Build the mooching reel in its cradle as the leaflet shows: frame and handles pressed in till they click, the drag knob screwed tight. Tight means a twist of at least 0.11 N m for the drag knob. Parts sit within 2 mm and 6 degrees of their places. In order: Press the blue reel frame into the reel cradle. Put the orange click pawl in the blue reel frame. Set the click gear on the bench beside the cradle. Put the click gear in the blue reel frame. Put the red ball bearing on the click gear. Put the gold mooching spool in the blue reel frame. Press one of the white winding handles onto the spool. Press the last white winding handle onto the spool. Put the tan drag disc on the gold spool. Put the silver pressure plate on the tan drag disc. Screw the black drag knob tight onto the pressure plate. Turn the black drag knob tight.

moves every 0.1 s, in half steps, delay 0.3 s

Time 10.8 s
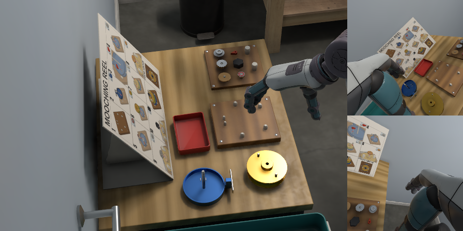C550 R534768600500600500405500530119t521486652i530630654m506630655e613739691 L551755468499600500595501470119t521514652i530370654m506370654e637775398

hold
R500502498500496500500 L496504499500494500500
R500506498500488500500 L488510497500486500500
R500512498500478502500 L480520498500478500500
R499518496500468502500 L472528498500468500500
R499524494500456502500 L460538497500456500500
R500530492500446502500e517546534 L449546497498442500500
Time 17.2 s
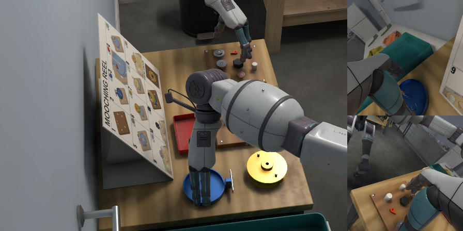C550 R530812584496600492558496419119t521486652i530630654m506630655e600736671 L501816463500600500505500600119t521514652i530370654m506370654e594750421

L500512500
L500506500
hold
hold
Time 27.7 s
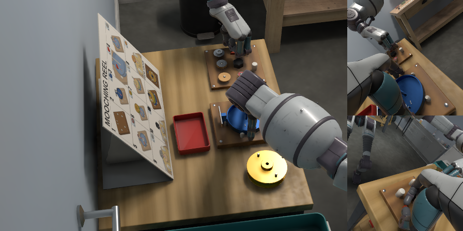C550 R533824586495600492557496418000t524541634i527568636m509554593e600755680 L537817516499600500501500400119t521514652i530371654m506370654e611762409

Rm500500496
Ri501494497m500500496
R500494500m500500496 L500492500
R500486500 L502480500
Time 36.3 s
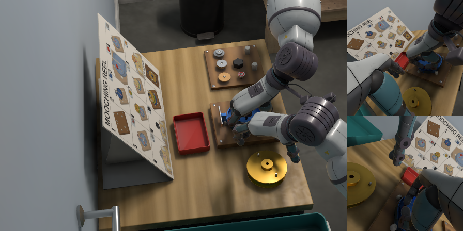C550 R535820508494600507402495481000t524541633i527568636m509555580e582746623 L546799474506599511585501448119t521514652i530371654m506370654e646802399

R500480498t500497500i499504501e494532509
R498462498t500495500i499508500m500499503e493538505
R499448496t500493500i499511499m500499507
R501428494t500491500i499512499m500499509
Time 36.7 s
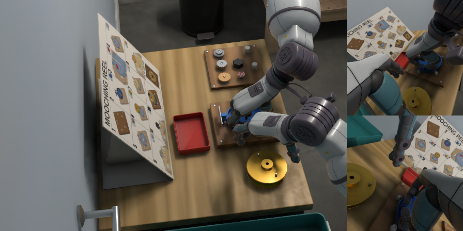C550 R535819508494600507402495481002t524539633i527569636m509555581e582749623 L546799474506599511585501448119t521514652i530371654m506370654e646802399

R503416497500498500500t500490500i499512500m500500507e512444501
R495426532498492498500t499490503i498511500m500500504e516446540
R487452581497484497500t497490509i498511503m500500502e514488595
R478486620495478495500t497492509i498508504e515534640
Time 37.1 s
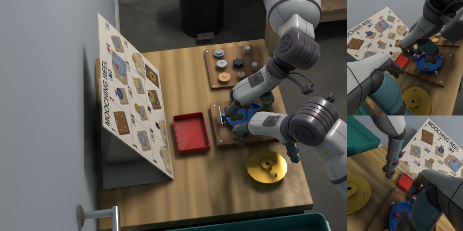C550 R535807507494600507402495481017t524530633i526582635m509554589e581751624 L546799474506599510585501448119t521514652i530371654m506370654e646802399

R473510635493476492500t497497505m500500501
R469526633493476492500t499500499
R470534629493478494500t501502497e539556633
R471540627495478495500t503502496e544554620
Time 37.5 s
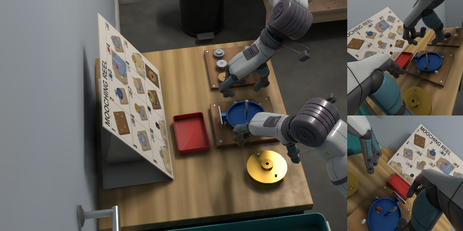C550 R533798524495600504405496469035t521519642i524595639m509554592e584747640 L546800474506599511585501448119t521514652i530371654m506370654e647802399

R469538626495478495500e549552613
R470536612495480493500e544548589
R474530593495482495500e539536568
R481522568497486497500e530530549
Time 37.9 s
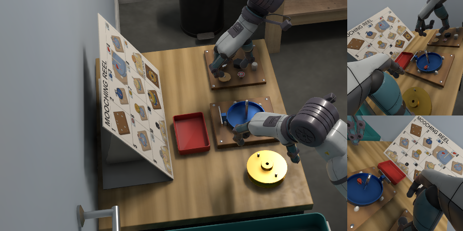C550 R527805551498600500411498454034t523521639i523595640m509554592e592759668 L546799474505599511586501448119t521514652i530371654m506370654e647802399

R487516550498492498500e521520533
R492514535498494498500
R492506527498496498500
R497506516
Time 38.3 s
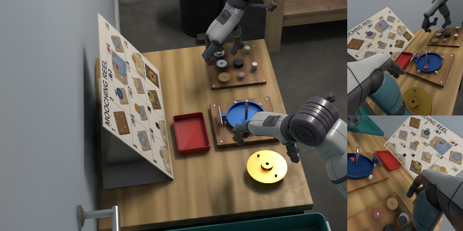C550 R522811569501600496417499444033t524521638i523595640m509554592e601767684 L546800474506599511585501448119t521514652i530371654m506370654e647802399

hold
hold
R500500500
hold
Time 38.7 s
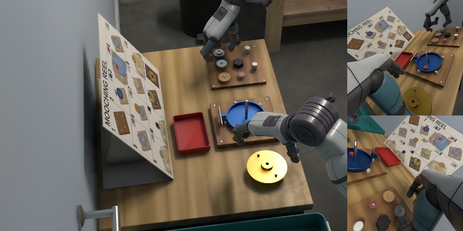C550 R521813574503600496419500442033t524521638i523595640m509554592e603770687 L546799474506599511585501448119t521514652i530371654m506370654e647802399

hold
hold
hold
R501498496t500499501i500500501
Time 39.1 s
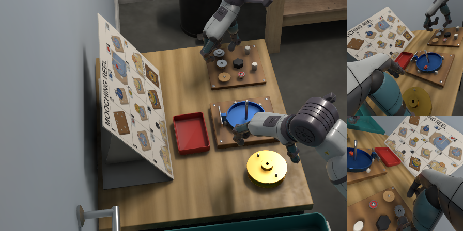C550 R521813574503600496419500442033t524521638i523595640m509554592e603770687 L546799474506599511585501448119t521514652i530371654m506370654e647802399

R499492484502504502500t499496506i499503506
R499482467503508505500t498493511i498506511
R501472447504514509500t499494512i499505512
R501462429506520511500t499491509i500509508e469452446
R501452408507526514500t500490505i500510504
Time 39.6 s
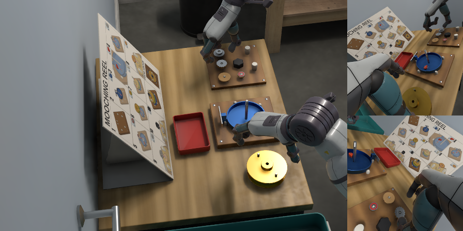C550 R521811572502600496418499443037t523518642i523598644m509554592e602769686 L546799474506599510585501448119t521514652i530371654m506370654e647802399

R501442392510532519500t503489501i499512501
R501438382510534521500t504489500i500511500e451430377
R502438378510534521500t501487500i500510500e456424362 Le500504500
R502446376510532519500t497489500i500509500e463432349
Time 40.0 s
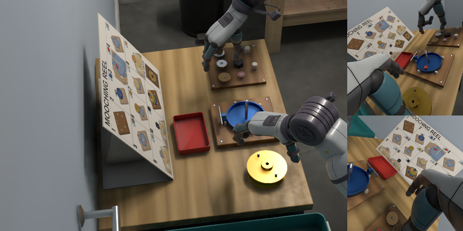C550 R520803556493600501410494457056t522506654i522611655m509554592e596761675 L546799474506599510585500448119t521514652i530371654m506370654e647802399

R505458372509530516500t497490498i500509498e472440343
R510478369507522514500e480458344
R512504376506516510500e486486358
R512544415503508507500e488512403
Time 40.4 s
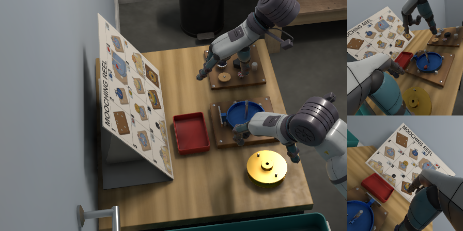C550 R520791531482598510404484479078t522491653i521625654m509554592e587747648 L546799474506599510585500448119t521514652i530371654m506370654e646802399

R510578461501504504500e489534457
R506582499e491536496
R504570511
R502548509
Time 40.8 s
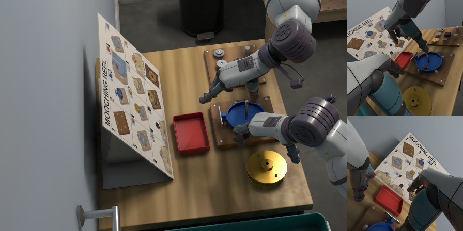C550 R522795509478596515403479488083t522487652i521626654m509554592e583743620 L546799473506599511585501448119t521514652i530371654m506370654e646802399

R502540502e492540507
R500526500e491546502
R500520500e493542503
R500510500
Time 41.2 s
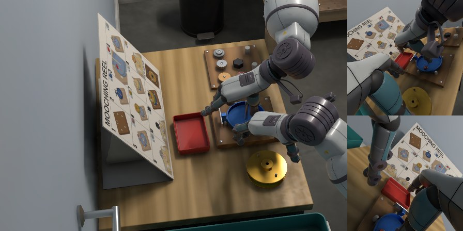C550 R523808511477596515403479488083t522487652i521626654m509554592e581750620 L546799474506599510585501448119t521514652i530371654m506370654e646802399

R500502500
hold
hold
hold
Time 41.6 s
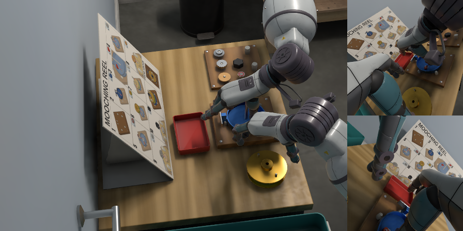C550 R523811511477596515403479488083t522487652i521626654m509554592e580757620 L545799474506599510585501448119t521514652i530371654m506370654e646802399

R500510502
R500516502
R496514499
R493504496
R495500497
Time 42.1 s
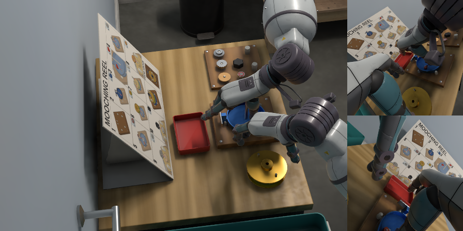C550 R523812511477596515403479488083t522487652i521626654m509554592e580758620 L546799474506599511585501448119t521514652i530371654m506370654e646802399

R497500497
hold
hold
hold
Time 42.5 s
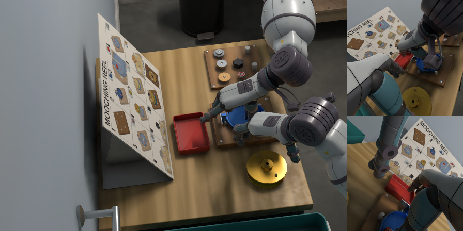C550 R522814510477596515403479488083t522487652i521626654m509554592e580759620 L546799474506599511585501448119t521514652i530371654m506370654e646802399

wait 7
R498500500
hold
R498500498
hold
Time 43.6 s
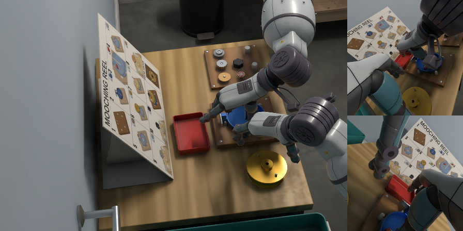C550 R522814510477596515403479488083t522487652i521626654m509554592e580759620 L546799474506599511585501448119t521514652i530371654m506370654e646802399

hold
hold
hold
hold
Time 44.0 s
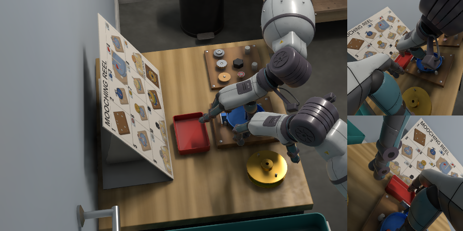C550 R521814510477596515403479488084t521486652i521627654m509554592e580759619 L546799474506599511585501448119t521514652i530371654m506370654e646802399

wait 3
R503498503
R505494503t500500499
R504480499t500499500
R503464497t500499500
R502450492e504472493
R500448492e504468489
R501464494
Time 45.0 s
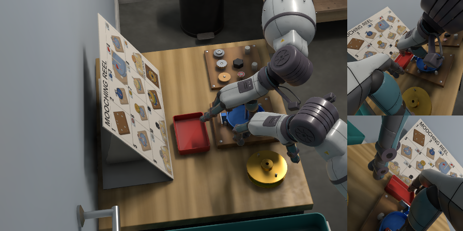C550 R522812510477596515403479488084t521486651i521627654m509554592e580758620 L546799474506599511585501448119t521514652i530371654m506370654e646802399

hold
hold
hold
hold
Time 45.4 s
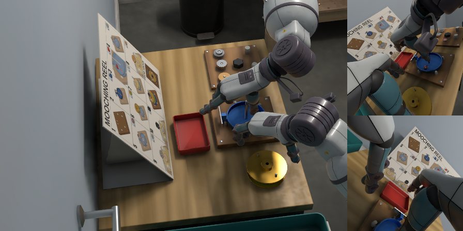C550 R522803509477596515403479488084t522486652i521627654m509554592e581753618 L546799474506599511585501448119t521514652i530371654m506370654e646802399

R500500500
hold
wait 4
R498488498t500507502i500498501
R499474496t500510502i500495501
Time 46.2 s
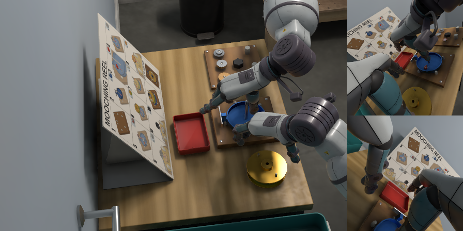C550 R522803509477596515403479488084t522486652i521627654m509554592e581753618 L546799474506599511585501448119t521514652i530371654m506370654e647802399

R498456498t500513501i500492501
R501450506498496498500t500512500i500491500
R506460546496484491500t500510500i500490500e510472568
R514482589493472484500t500510500i500490500e516486626
R514502624490466481500t500509499i500490500e522522666
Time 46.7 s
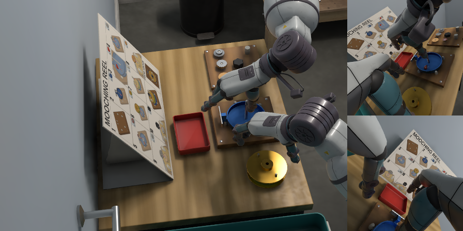C550 R522798508477596515403479488071t522496654i521621655m509554592e581751618 L546799474506599511585501448119t521514652i530371654m506370654e647802399

R510522635488464479500t500510494i500490494e529552672
R498536635490468481500t501511487i501490489e537560659
R491548629493472484500i501495492e542564638
R486552624493476484500t500500498i501496492e546564620
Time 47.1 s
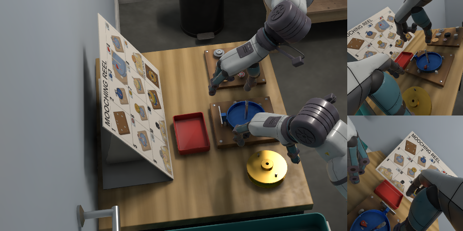C550 R525793523484598508405486473051t522509653i522608655m509554592e584750640 L546800474506599511585501448119t521514652i530371654m506370654e647803399

R482554621493478484500t500500497i501497495e547562604
R483548607494482489500t501503494i501497494e545548585
R487542587496486491500t500502495i500500498
R490530563497490493500t500500499i500501500
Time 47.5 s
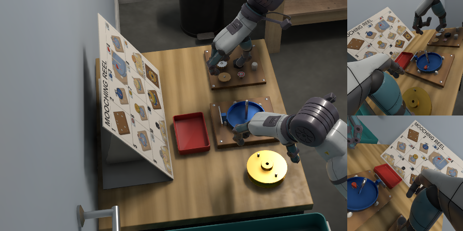C550 R524802550494600500411494454036t523520642i523597644m509554592e592762669 L546799474506599511586501448119t521514652i530371654m506370654e647803399

R492520545499492496500
R493514531499494496500
R495510523
R497506514500498498500
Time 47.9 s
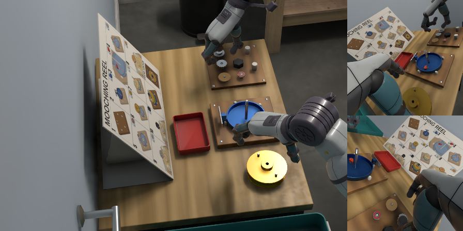C550 R522810568500600497417498444033t523521638i523595639m509554592e601771684 L546799474506599511585501448119t521514652i530371654m506370654e647802399

hold
hold
hold
hold
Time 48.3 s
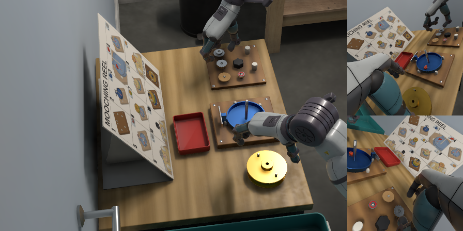C550 R521812574502600496419500442034t523521639i523596640m509554592e603773687 L546799474506599511585501448119t521514652i530371654m506370654e647802399

hold
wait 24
R502520500t501502496i501497496
R502540500t501505494i501495495
R500546500i501495496e503522505
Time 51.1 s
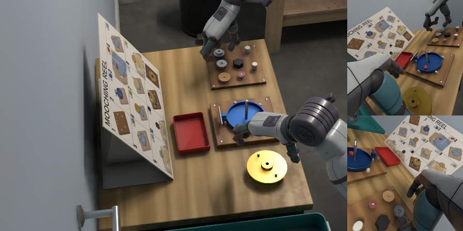C550 R521812574502600496419500442034t523521639i523596640m509554592e603773687 L546799474506599511585501448119t521514652i530371654m506370654e647802399

R498536500t500503498i501496499e502514502
R500524500t500502500i501495500e502510502
R502514500t500502500i500495500e502508502
R500506500t500502500i500495500e502504502
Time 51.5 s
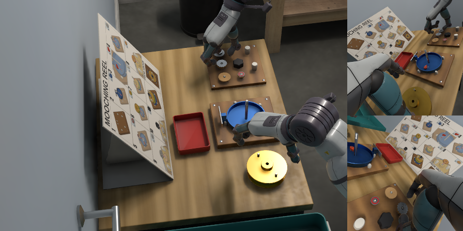C550 R521819574502600496419500442027t524525633i525591635m509554592e603777687 L546799474506599511585501448119t521514652i530371654m506370654e647802399

Rt500505500i500495500
Ri500495500
Rt500504500i500495500
Rt500503500i500501500
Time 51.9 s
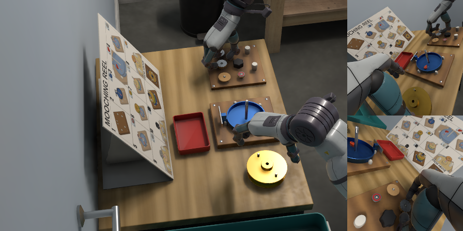C550 R521822574502600496419500442022t524527633i525585635m509554592e603778687 L546799474506599511585501448119t521514652i530371654m506370654e646802399

Rt500503500i500501500
Rt500503500
Rt500504500
Rt500504500
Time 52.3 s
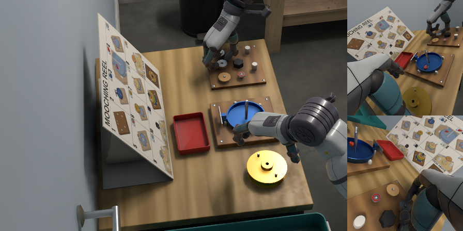C550 R521822574502600496419500442014t524533633i526581635m509554592e603778687 L546799474506599511585501448119t521514652i530371654m506370654e646802399

Rt500500499i500498499
R500500500t501502498i501495498m500500498
Rt500505497i501492497m500499496
hold
